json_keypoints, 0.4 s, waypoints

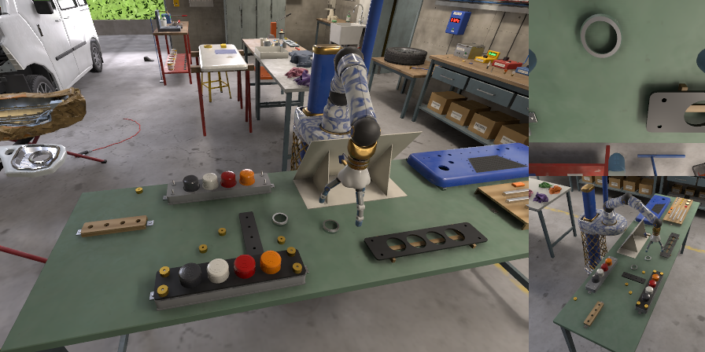R 608 -200 127, 0 -1 -100, 50 86 -1, 140, tips 0 -78 147, 67 39 146, -68 39 147. Base. Camera 1221 -598 700, -81 17 -57, 20 98 1
{"arm": {"points": [608.3, -198.3, 246.7, 568.0, -268.8, 127.5, 648.4, -130.3, 125.9], "thumb": [0.0, -78.1, 146.6], "index": [67.4, 38.7, 146.4], "middle": [-68.0, 38.9, 146.7]}, "base": [0.0, 0.0, 0.000]}

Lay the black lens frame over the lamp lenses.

{"arm": {"points": [651.1, -56.6, 247.1, 611.2, -125.9, 127.3, 692.4, 11.3, 126.9], "thumb": [0.0, -77.2, 146.6], "index": [67.3, 38.7, 146.5], "middle": [-67.4, 38.5, 146.8]}, "base": [0.0, -0.1, 0.000]}
